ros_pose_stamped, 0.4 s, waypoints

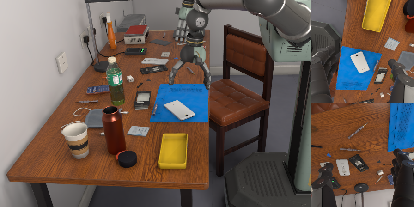R 470 -290 214, 17 0 -99, 17 98 3, 126, tips 0 -75 145, 23 74 147, 0 74 147, -23 74 147. L 449 253 213, 14 3 -99, 98 12 14, 116, tips 0 68 145, 23 -65 147, 0 -65 147, -23 -65 147. Base. Camera 443 1377 770, 11 -86 -49, -99 -8 -8
right_pose: {position: {x: 0.4704, y: -0.2899, z: 0.2139}, orientation: {x: 0.088, y: 0.993, z: 0.007, w: 0.083}}
right_gripper: {position: 0.1261}
right_thumb: {thumb_x: 0.0000, thumb_y: -0.0753, thumb_z: 0.1451}
right_index: {index_x: 0.0230, index_y: 0.0737, index_z: 0.1467}
right_middle: {middle_x: 0.0000, middle_y: 0.0737, middle_z: 0.1467}
right_ring: {ring_x: -0.0230, ring_y: 0.0737, ring_z: 0.1467}
left_pose: {position: {x: 0.4485, y: 0.2529, z: 0.2127}, orientation: {x: 0.660, y: 0.748, z: 0.058, w: 0.044}}
left_gripper: {position: 0.1157}
left_thumb: {thumb_x: 0.0000, thumb_y: 0.0679, thumb_z: 0.1453}
left_index: {index_x: 0.0230, index_y: -0.0655, index_z: 0.1469}
left_middle: {middle_x: 0.0000, middle_y: -0.0655, middle_z: 0.1469}
left_ring: {ring_x: -0.0230, ring_y: -0.0655, ring_z: 0.1469}
base: {forward: 0.0000, left: 0.0000, turn_left: 0.000}

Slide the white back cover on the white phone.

right_pose: {position: {x: 0.4701, y: -0.2899, z: 0.2138}, orientation: {x: 0.088, y: 0.993, z: 0.008, w: 0.083}}
right_index: {index_x: 0.0230, index_y: 0.0736, index_z: 0.1468}
right_middle: {middle_x: 0.0000, middle_y: 0.0736, middle_z: 0.1468}
right_ring: {ring_x: -0.0230, ring_y: 0.0736, ring_z: 0.1468}
left_pose: {position: {x: 0.4703, y: 0.1943, z: 0.1726}, orientation: {x: 0.599, y: 0.799, z: 0.038, w: 0.028}}
left_gripper: {position: 0.0980}
left_thumb: {thumb_x: 0.0000, thumb_y: 0.0580, thumb_z: 0.1454}
left_index: {index_x: 0.0230, index_y: -0.0587, index_z: 0.1469}
left_middle: {middle_x: 0.0000, middle_y: -0.0587, middle_z: 0.1469}
left_ring: {ring_x: -0.0230, ring_y: -0.0587, ring_z: 0.1469}
base: {forward: 0.0000, left: -0.0001, turn_left: 0.000}
